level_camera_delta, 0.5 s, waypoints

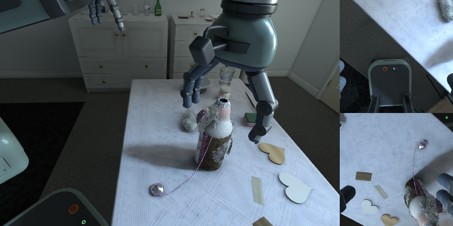R 89 181 242, 0 100 0, -70 0 72, 105, tips 0 -62 146, 12 60 147, -12 60 147. L -197 139 663, 8 100 1, 72 -5 -69, 126, tips 0 75 145, 12 -74 147, -12 -74 147. Camera 1274, 2 60 80, 100 -4 0

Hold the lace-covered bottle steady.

R490558516501545500466t500513500i500477491m500477491 L553565460507528466497t500495500i500505500m500505500
